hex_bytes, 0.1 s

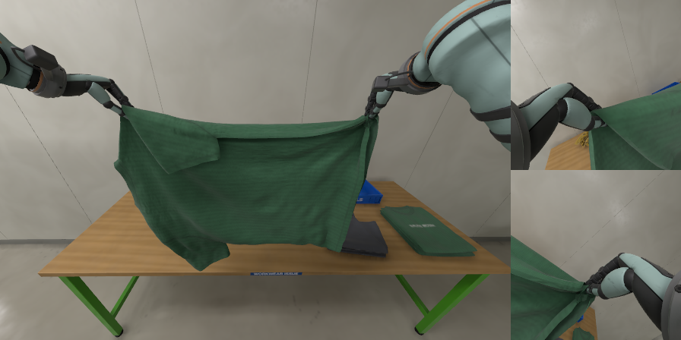R 275 72 422, 7 88 46, 14 -47 87, 0, tips 11 35 104, 18 42 105, 2 41 104. L -292 71 414, 46 83 31, 2 35 -94, 0, tips 12 -29 106, 18 -41 105, 4 -39 106. Base. Head 0 28. Camera 785, 0 47 88, 100 0 0

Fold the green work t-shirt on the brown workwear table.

80C803802800800800FFF8008008008008008008008008007F37FC800800800800FFF800800800800800800800800800800800800800800
